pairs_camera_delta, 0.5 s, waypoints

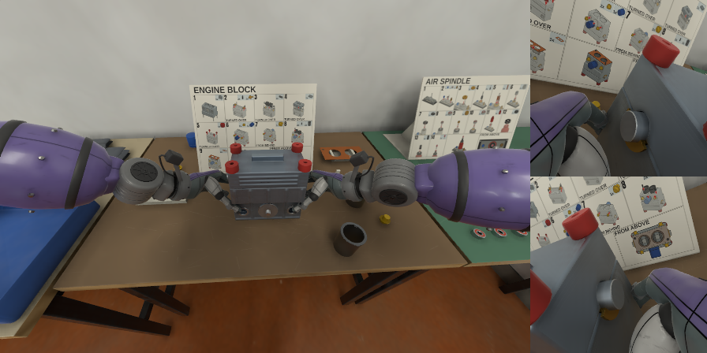R 70 51 466, -83 50 25, 0 -44 90, 75, tips 2 6 123, 21 98 125, 8 94 126, -10 42 56. L -65 51 464, 83 50 24, -1 44 -90, 78, tips 6 -1 124, 20 -98 127, 7 -91 126, -10 -42 56. Base. Head 0 45. Camera 1263, 0 -71 -71

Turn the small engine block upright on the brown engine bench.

R: position x=+1 y=-2 z=-17 rotation rx=-12.7 ry=-0.2 rz=+1.0 grip=-15 thumb thumb_x=+14 thumb_y=+39 thumb_z=-5 index index_x=+2 index_y=-21 index_z=+2 middle middle_x=-2 middle_y=-19 middle_z=-3 ring ring_x=+0 ring_y=+0 ring_z=+1 | L: position x=-3 y=-2 z=-15 rotation rx=-12.1 ry=-0.3 rz=-0.9 grip=-15 thumb thumb_x=+11 thumb_y=-37 thumb_z=-2 index index_x=+3 index_y=+15 index_z=+3 middle middle_x=-1 middle_y=+18 middle_z=-3 ring ring_x=+0 ring_y=+0 ring_z=+1 | base forward=+0 left=+0 turn_left=+0.0 | head pan=+0.0 tilt=-0.1
